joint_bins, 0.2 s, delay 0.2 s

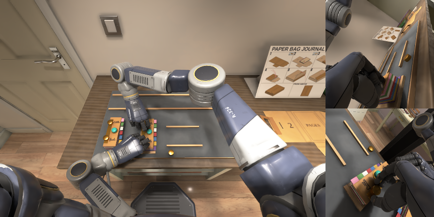R joints -22 85 -101 38 117 -109 -143, 400 88 958, 0 0 -100, -91 -42 0, 26, tips 15 26 125, 24 67 125, 6 67 125, -10 40 66, -21 39 59. L joints 72 -45 -22 127 58 -106 -119, 302 69 945, 53 -40 -74, -25 76 -59, 0, tips 21 -44 81, 17 -51 125, 6 -44 74, -10 -40 66, -22 -39 59. Torso joints 627. Base. Head 0 54. Camera 105 2 1479, 59 0 -81, 0 -100 0

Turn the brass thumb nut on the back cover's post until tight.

128 128 128 128 128 128 128 57 128 132 128 128 126 128 128 126 128 128 128 128 128 128 128 128 128 128 128 128 128 128 0 128 128 128 128 128 128 128 128 128 128 128 128 128 128 128 128 128 128 128 128 128
